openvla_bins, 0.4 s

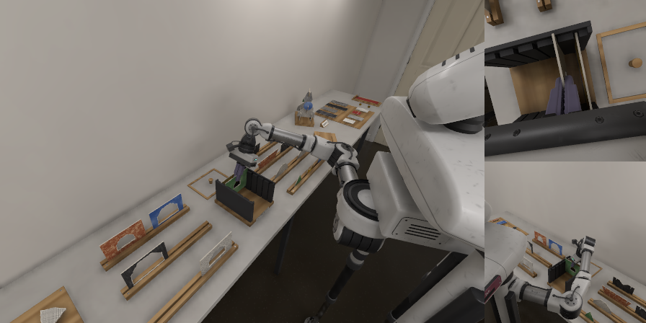R -23 68 964, -29 91 29, -76 -41 50, 2. Base. Camera 753, 3 -80 -60

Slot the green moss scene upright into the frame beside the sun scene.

127 137 135 128 128 128 0 128 128 128
